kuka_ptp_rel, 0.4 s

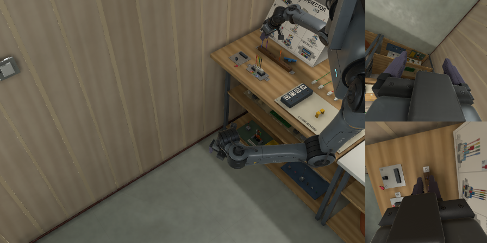R joints -11 25 54 67 -37 -48 33, 264 -746 103, 28 -31 -91, -74 -67 0, 18. L joints 6 -8 7 85 -69 -81 128, 446 102 136, 10 -28 -95, 90 -39 21, 94. Torso joints 618. Base. Camera 424 1053 1496, 12 -63 -76, -99 -12 -6

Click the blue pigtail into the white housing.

R: PTP_REL {A1 0.29, A2 0.26, A3 -1.46, A4 -2.65, A5 2.23, A6 2.16, A7 -1.40}
R: GRIP(0.0)
